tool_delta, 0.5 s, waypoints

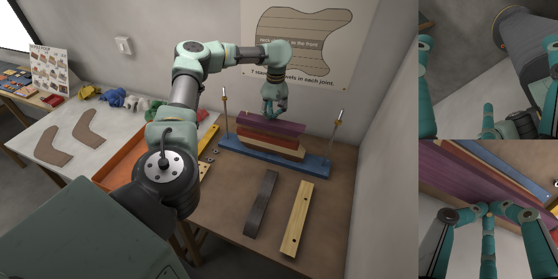R 175 573 687, 0 100 0, -89 0 46, 4, tips 0 -9 146, 9 5 146, -9 6 146. L -573 255 76, 0 100 0, 60 0 80, 142, tips 0 82 147, 71 -41 147, -71 -41 147. Base. Camera 787, -8 70 71, 99 11 0

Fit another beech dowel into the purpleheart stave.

R500501510500500500505t500497500i503501501m497501500 L500500500500500500500 B500500500
